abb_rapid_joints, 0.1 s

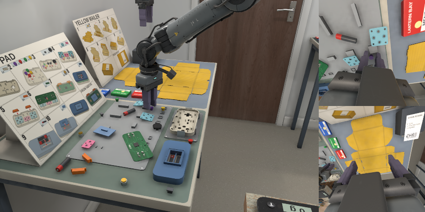R joints -9 -7 13 111 -25 -102 10, 370 -268 257, 0 0 -100, 0 -100 0, 94. L joints -15 -4 -23 74 20 -60 -21, 256 95 23, 0 0 -100, -43 -91 0, 23. Torso joints 743. Base. Camera 9 964 470, 21 -87 -45, -97 -24 0
T_ROB_R: MoveAbsJ [-8.5,-7.4,13.3,111.1,-25.2,-102.2,10.4], vmax, fine, tool0;
T_ROB_R: g_MoveTo 94.0;
T_ROB_L: MoveAbsJ [-15.1,-4.2,-22.9,74.2,19.8,-60.5,-21.2], vmax, fine, tool0;
T_ROB_L: g_MoveTo 23.0;
Set_torso [743.3];
Set_base [0.0,0.0,0.0];

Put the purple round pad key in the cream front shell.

T_ROB_L: MoveAbsJ [-15.0,-4.3,-22.8,73.7,19.6,-60.1,-21.2], vmax, fine, tool0;
